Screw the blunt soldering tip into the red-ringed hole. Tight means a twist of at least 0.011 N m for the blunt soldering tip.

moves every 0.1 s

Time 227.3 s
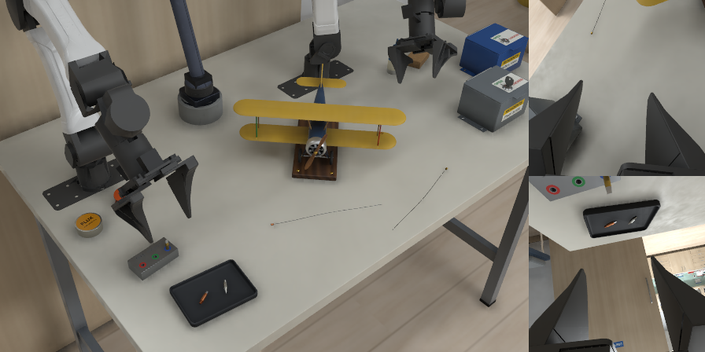C541 R466689431555567451572492569075 L587689541498567426411533532075

R500500500500500500460
R502498491499512499460
R505494478497530499460
R508494470496544499477
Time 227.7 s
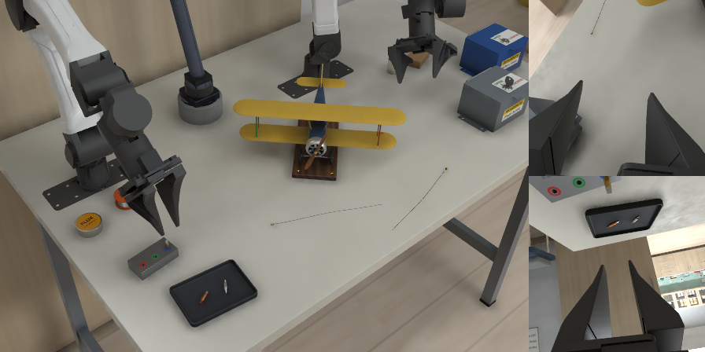C541 R466689431551568448576492564021 L587689541498567426411533532075

R511495467496551499500
R511495466495554499500
R507497469495554500500
R506501473495553501500
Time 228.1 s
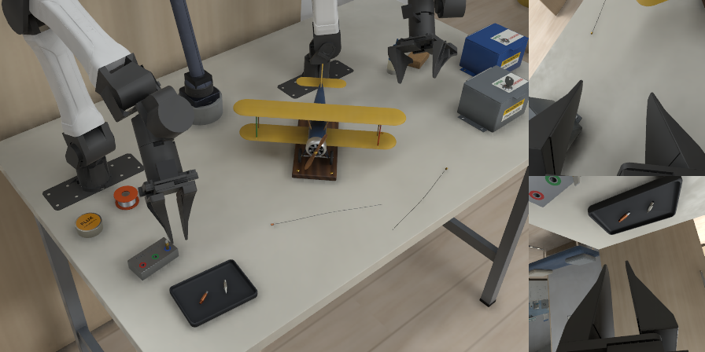C541 R470691426530570435593495536021 L587689541498567426411533532075

R505505477496551502500
R503510481497549504500
R502513484497548505500
R503514485497545505500
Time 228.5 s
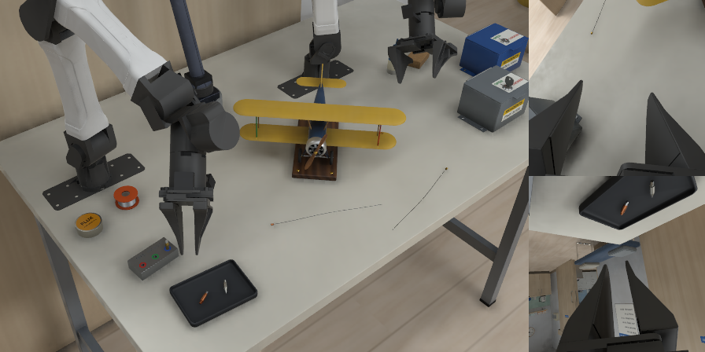C541 R474694421502569428600497499021 L587689541498567426411533532075

R504514486497541504500
R505514488497534503500
R505514490497527502500
R505517492
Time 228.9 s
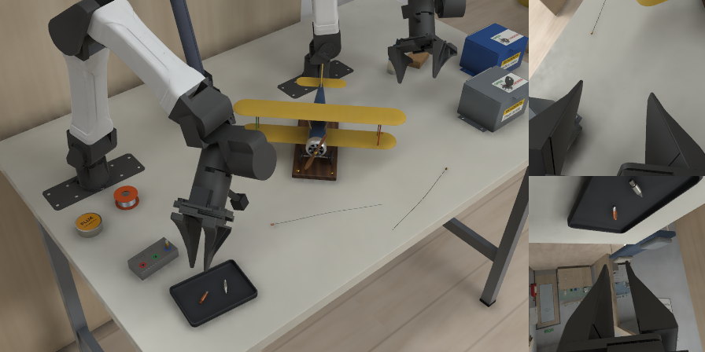C541 R478698416477569431594499467021 L587689541498567426411533532075

R504523495
R503527497
R501527499499503502500
R501523500
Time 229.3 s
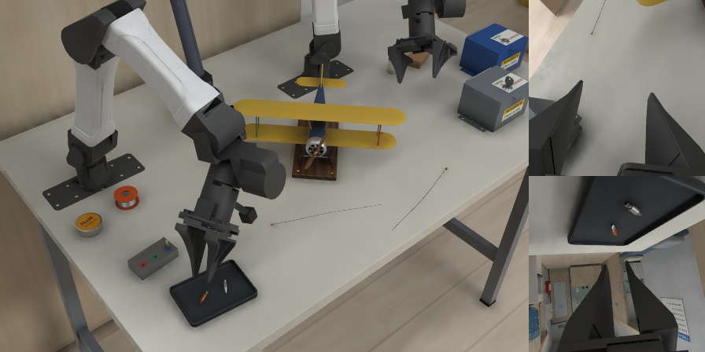C541 R478704416471568433592500461021 L587689541498567426411533532075

R500517500
R499513501499500502500
hold
R500506500
hold
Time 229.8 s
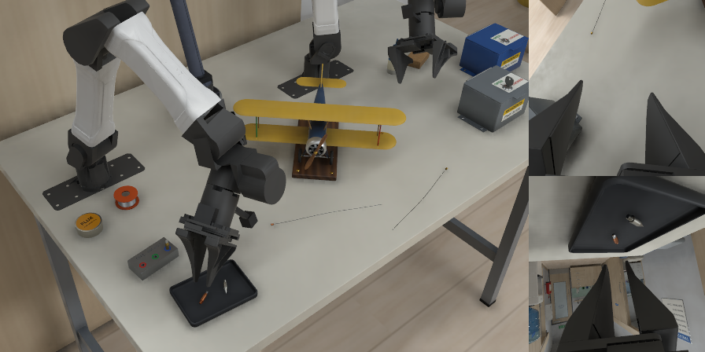C541 R478706416471568433592500461021 L587689541498567426411533532075

hold
R501512499501501499500
R503521498503501494500
R503527497504502493500
R501530497505502493500
R500529499
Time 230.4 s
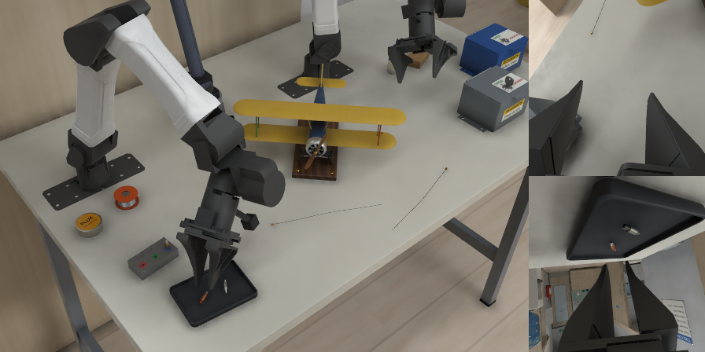C541 R478708415473569433592498460021 L587689541498567426411533532075

R499526499504501497500
R499520501
R499516502
R498513502502500500500
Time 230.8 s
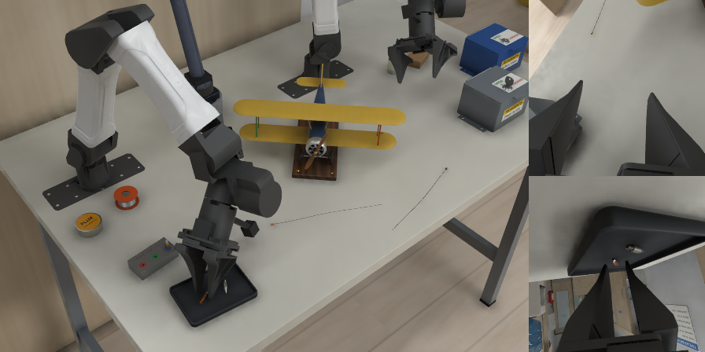C541 R478713415474572435591496459021 L587689541498567426411533532075

R498511502
hold
hold
R498510501502500501497
R499509501
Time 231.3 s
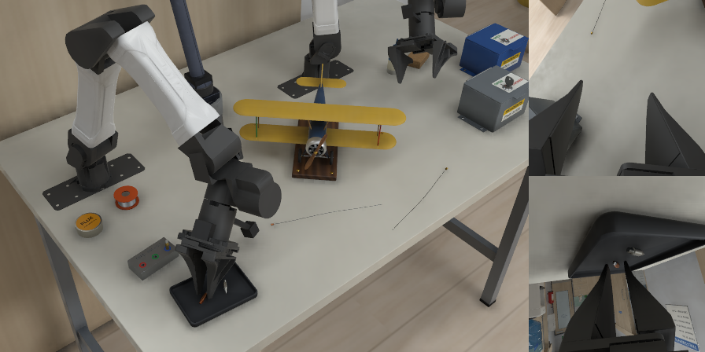C541 R478714415474572435591496459018 L587689541498567426411533532075

R498509501502500501497
hold
R498508501502500501497
R499508501
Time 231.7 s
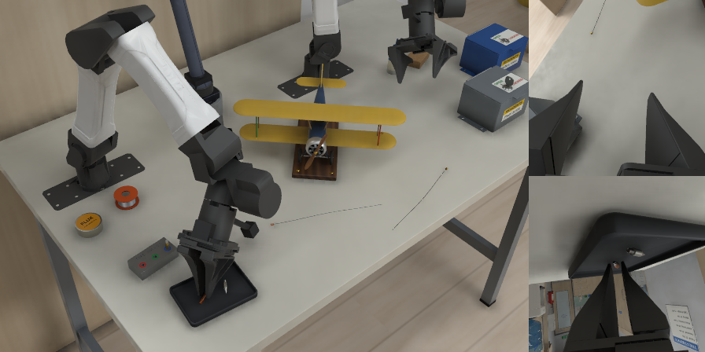C541 R478714415474572435591496459012 L587689541498567426411533532075

R499508501502500501497
hold
R499508501502500501497
hold
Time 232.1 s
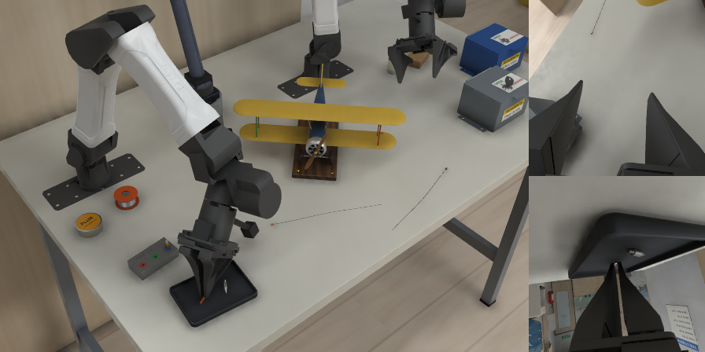C541 R478714415474572435591496459005 L587689541498567426411533532075

R498504502
R496483505504501499500
R494461510507502496500
R493450516514508485507
R494442520520516471500
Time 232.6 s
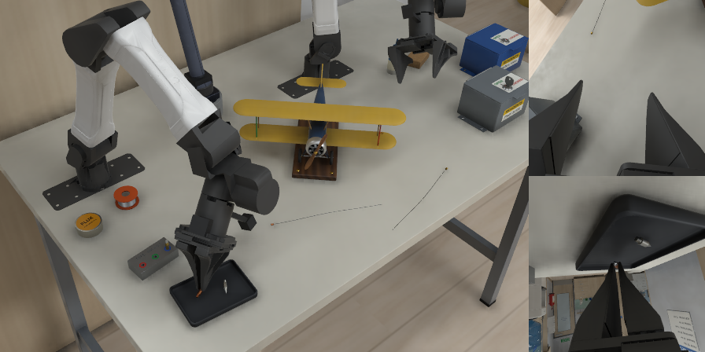C541 R477709417474576440591497458005 L587689541498567426411533532075

R490447522524522462500
R483461527529525458500
R480475531532525459500
R482481532533524458500
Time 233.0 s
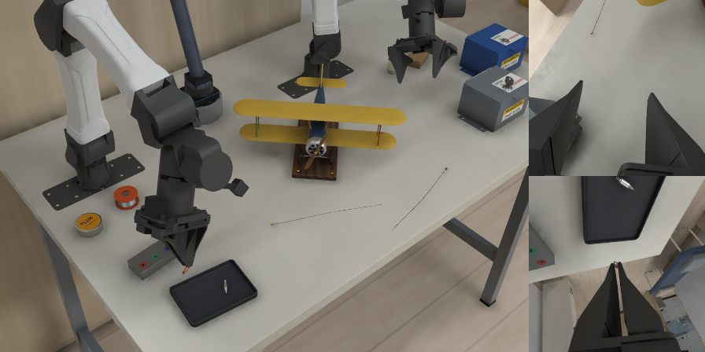C541 R471696418492590457575477438005 L587689541498567426411533532075

R483484532533523458500
R484483530532522457500
R485482527530522456500
R486481525528522456500
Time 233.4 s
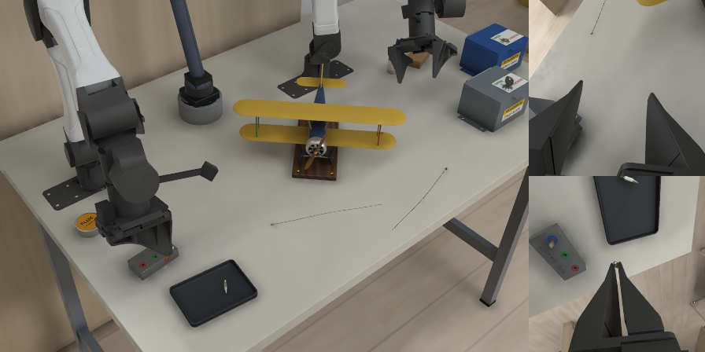C541 R465693422513596476553473420005 L587689541498567426411533532075

R486483523527521455500
R486485522527521455500
R484490519526521456500
R483494517526520457500
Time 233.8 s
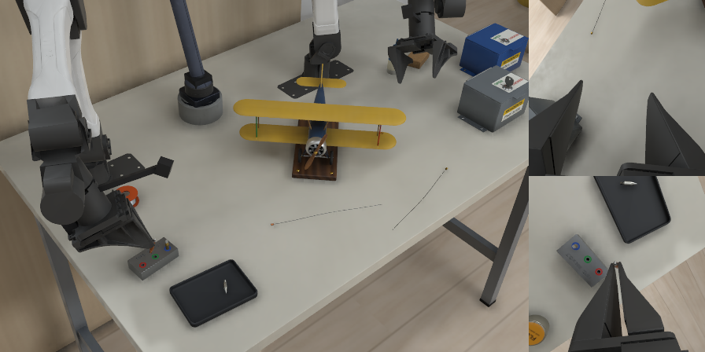C541 R457692425545589491522480405005 L587689541498567426411533532075

R484497515523518461500
R485501512520516465500
R488506508515513472500
R491510504510510478500
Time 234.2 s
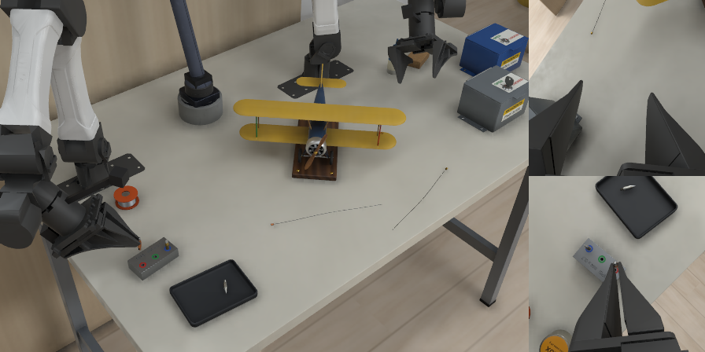C541 R451693427564577496503492400005 L587689541498567426411533532075

R494514501505507485500
R495518499
R497522498
R498522499499501496500
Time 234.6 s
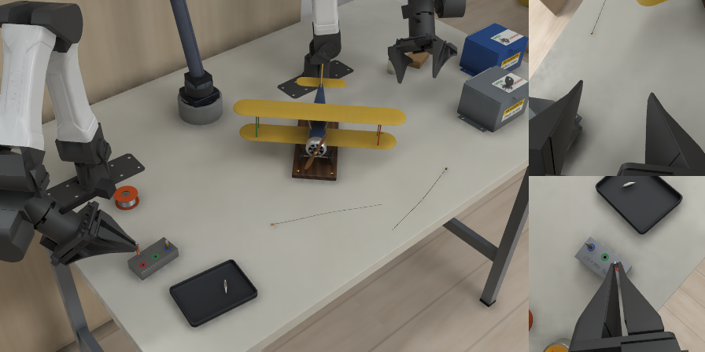C541 R449698428571570497497499400005 L587689541498567426411533532075

R500517500499501497500
R501510501
hold
R501502500500501498500
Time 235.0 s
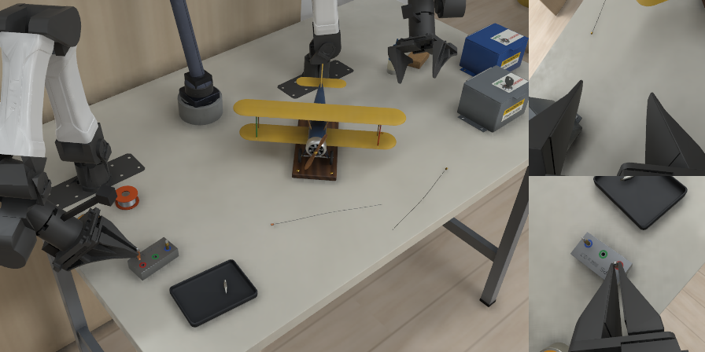C541 R449701429572570497497499400005 L587689541498567426411533532075

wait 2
R502507500502501500500
R503514500503502503500
R504517501504502503500
R504519502505502503500
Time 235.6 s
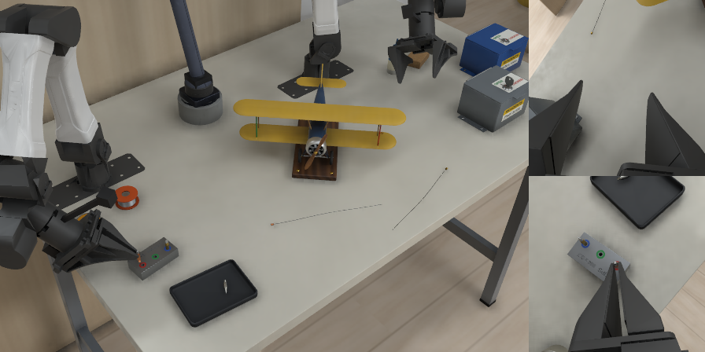C541 R450702428571570496496499400005 L587689541498567426411533532075

R504517504
hold
R501510503
hold
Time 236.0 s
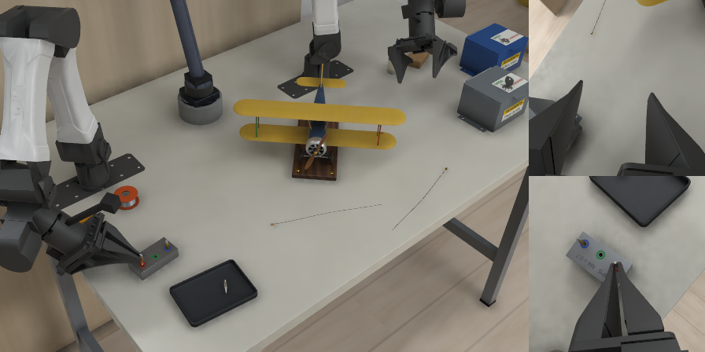C541 R450704429571571497495501400005 L587689541498567426411533532075

hold
R501508502502499501500
R502508500502499500500
hold
R502507500502499500500
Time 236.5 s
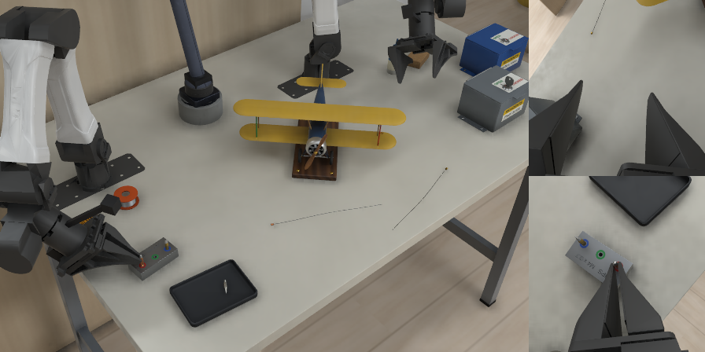C541 R450705429571571497495502400005 L587689541498567426411533532075

hold
hold
R499505503502498503521
R496504508503494507500
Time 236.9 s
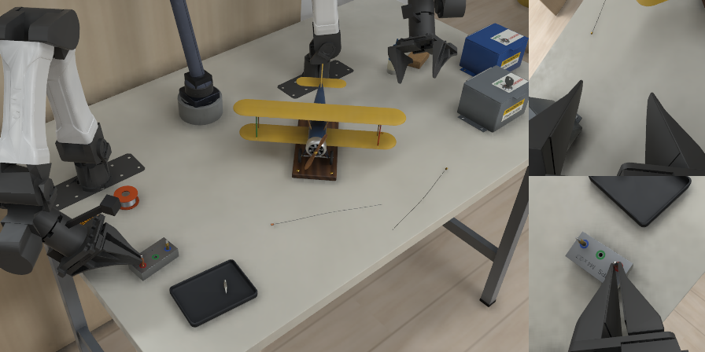C541 R451705429571570498495502400005 L587689541498567426411533532075

R494503514502481518500
R492501518501465527500
R492498515496449529500
R492498512493438527500
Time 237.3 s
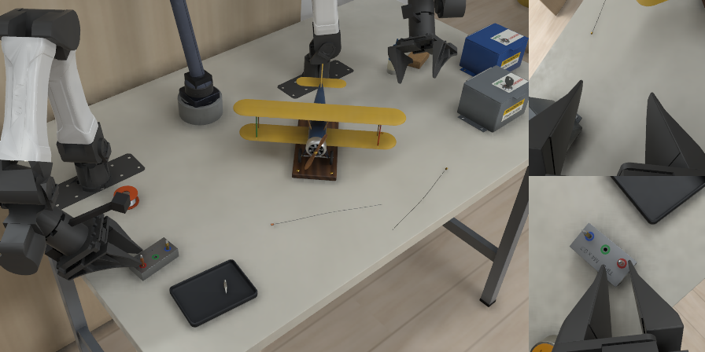C541 R451704430561579507511501401026 L587689541498567426411533532075

R491501512492433524500
R489504512492432521500
R489505511490431519500
R489505507487431517500
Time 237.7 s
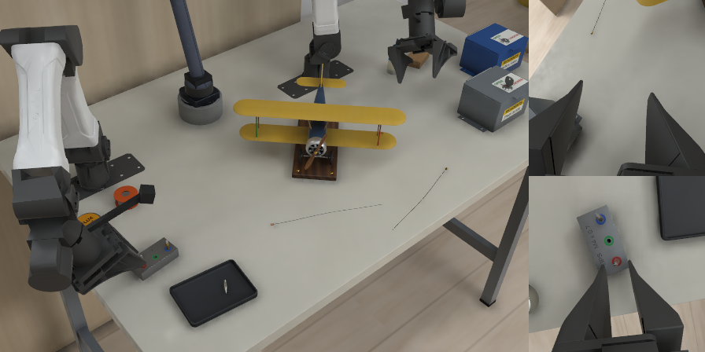C541 R451704429536590524560498420026 L587689541498567426411533532075

R491505501483431514500
R492506496479432512500
R493504495477432509500
R494502495476432506500
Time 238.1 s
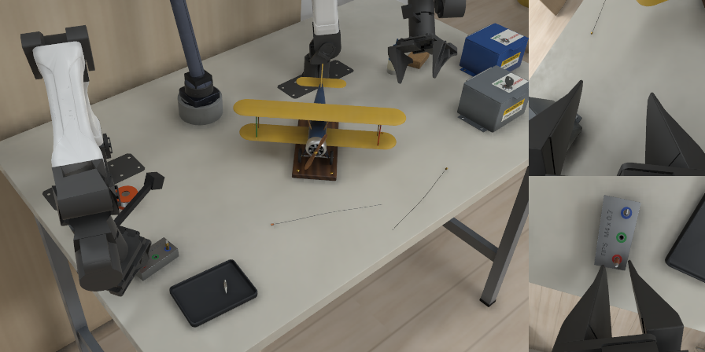C541 R452705429515596523591496459026 L587689541498567426411533532075

R495501493475431502500
R497499490474430498500
R497497493476429496500
R496499495481428495500
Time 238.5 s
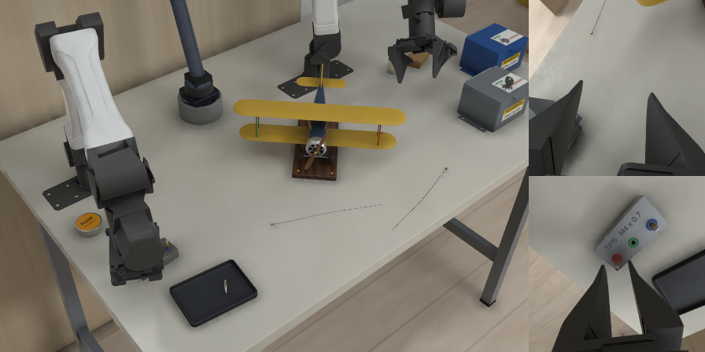C541 R452705430503600508598495521026 L587689541498567426411533532075

R496501496486427497500
R496502496491427498500
R497502495493426499500
R499501494494426499500
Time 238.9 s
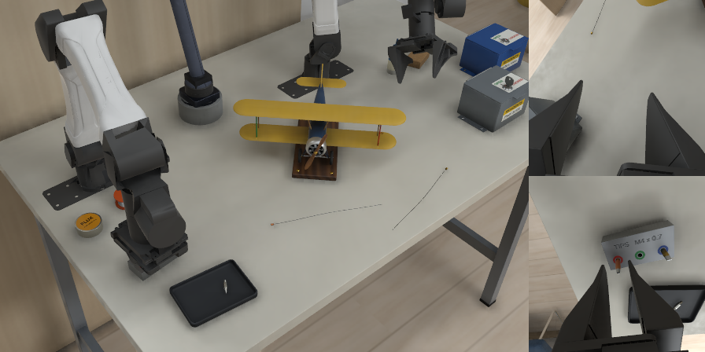C541 R451706430504600502570496571026 L587689541498567426411533532075

R499501494494426499500
R500500494494426499500
R501500494494425499500
R502500494494425499500
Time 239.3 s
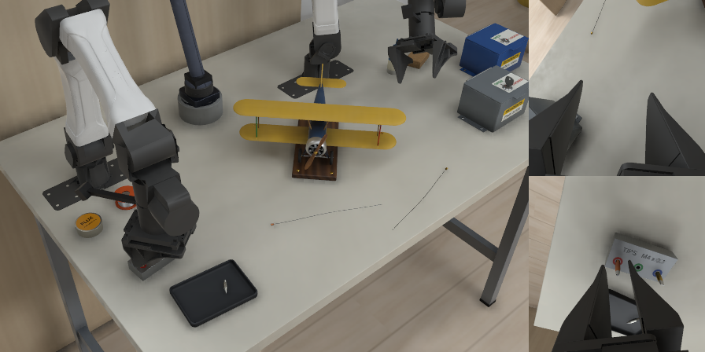C541 R451707430504600502519498598026 L587689541498567426411533532075

R503500494495425500500
R503500494495426500500
R504501495495428500500
R503501496495431499500
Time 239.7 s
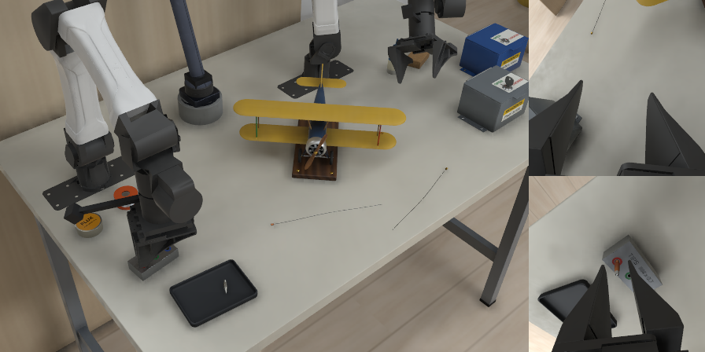C541 R451707430504600502468499595026 L587689541498567426411533532075

R501501496495438499500
R499500495495446499500
R498499495496456499500
R498499495496465500500
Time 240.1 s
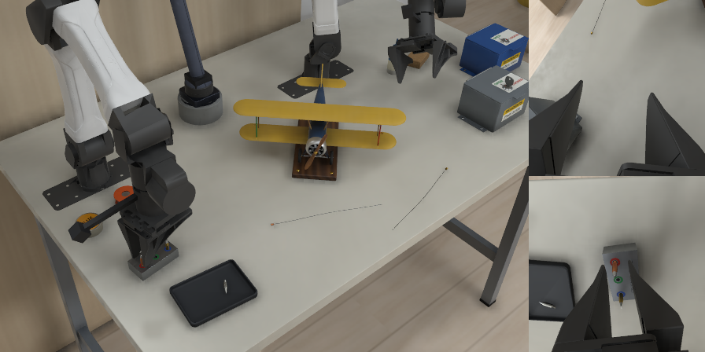C541 R451708431504600502427501568026 L587689541498567426411533532075

R498499496
R497500497
hold
hold
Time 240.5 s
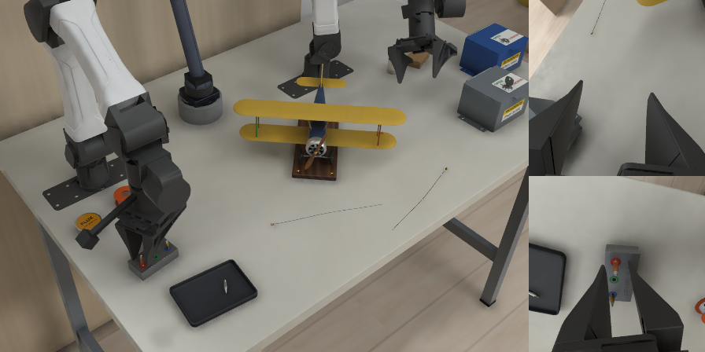C541 R451708430504600502413502549026 L587689541498567426411533532075

R496499497
hold
R497498497498499499497
R502499498500498499496
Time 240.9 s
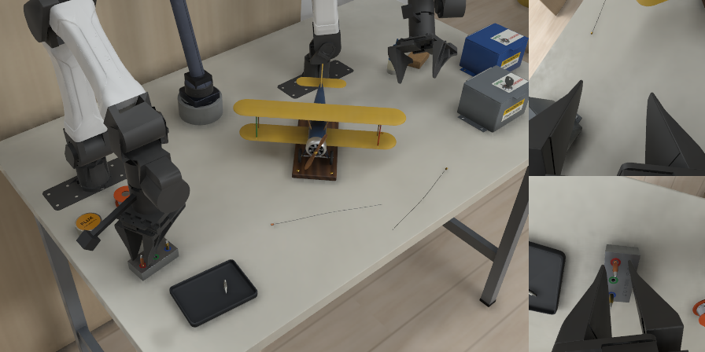C541 R451708430504600502412502548026 L587689541498567426411533532075

R507501499501498498500
R508501500502498498497
hold
R507500499501499498497
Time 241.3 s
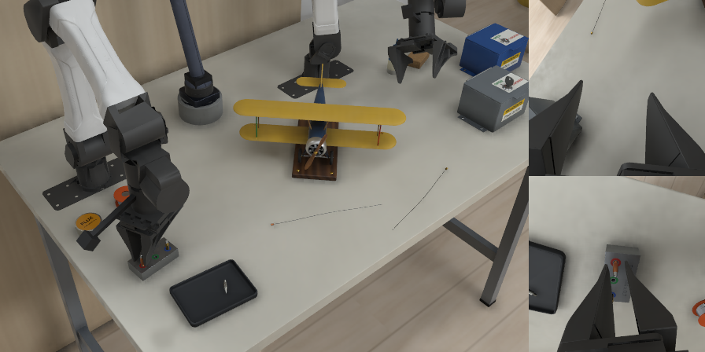C541 R451708431504600503412502547019 L587689541498567426411533532075

hold
R504499498501503499497
R503499499501510499500
R503499501502527500497
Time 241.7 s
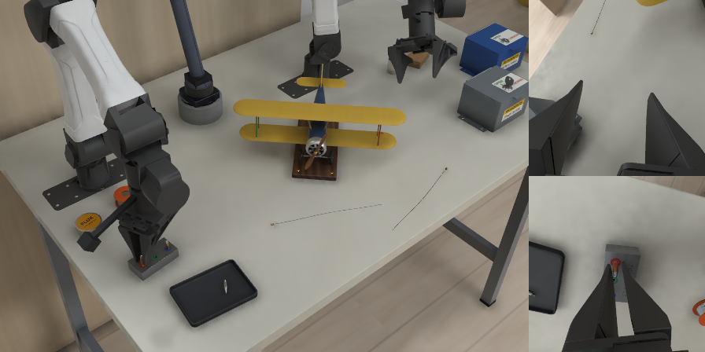C541 R451709431504600503412502548013 L587689541498567426411533532075

R503499503503547501500
R504500506504566502497
R504501509506582503500
R502501509506593504500
